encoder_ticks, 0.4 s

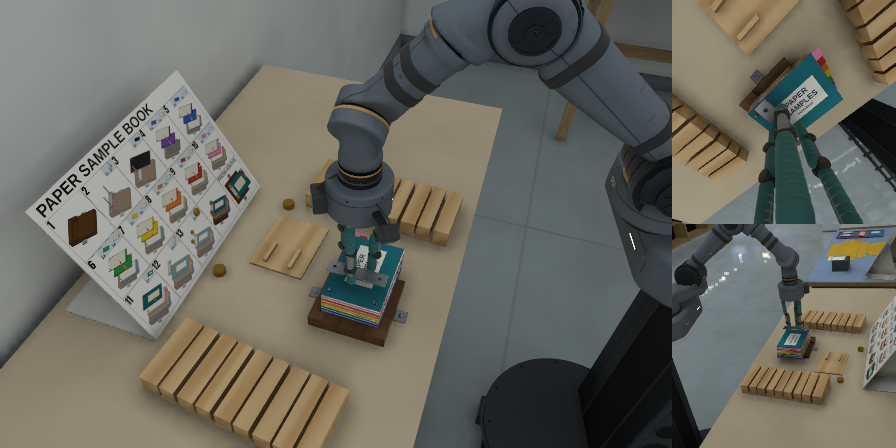R joints -48 50 42 97 -12 47 -1, 562 104 112, 0 0 -100, -23 -97 0, 35. Torso joints 845. Base. Camera 514 709 832, 9 -69 -72, -99 -13 0
1501,2618,2529,3154,1912,2584,2034,35,845,0,0,2048

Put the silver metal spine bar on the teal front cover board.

1501,2618,2534,3154,1911,2579,2036,0,845,0,0,2048
